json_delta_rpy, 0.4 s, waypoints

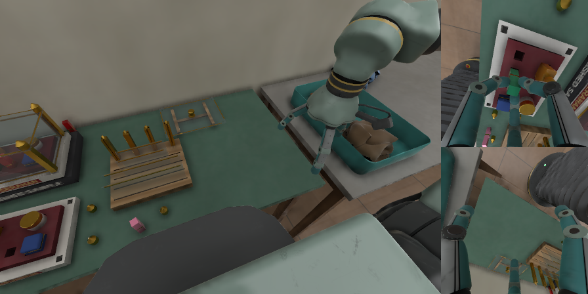R 299 -340 274, 0 0 -100, 0 100 0, 142, tips 0 -82 147, 71 41 147, -71 41 147. L 382 526 121, -1 0 -100, 72 69 -1, 19, tips 0 17 147, 15 -9 146, -16 -9 146. Base. Camera 93 -25 633, 58 -21 -79, -34 -94 0

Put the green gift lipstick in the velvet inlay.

{"right": {"position": {"x": 0.0, "y": 0.1, "z": 0.0}, "rotation": {"roll": 0.0, "pitch": -0.1, "yaw": 0.0}, "thumb": {"thumb_x": 0.0, "thumb_y": 0.1, "thumb_z": 0.0}, "index": {"index_x": 0.0, "index_y": -0.1, "index_z": 0.0}, "middle": {"middle_x": 0.0, "middle_y": -0.1, "middle_z": 0.0}}, "left": {"position": {"x": -0.1, "y": -1.4, "z": -2.8}, "rotation": {"roll": 0.0, "pitch": -1.3, "yaw": 0.2}, "grip": 0.03, "thumb": {"thumb_x": 0.0, "thumb_y": -11.6, "thumb_z": -5.5}, "index": {"index_x": -10.8, "index_y": 8.1, "index_z": -6.3}, "middle": {"middle_x": 11.1, "middle_y": 10.3, "middle_z": -7.0}}}
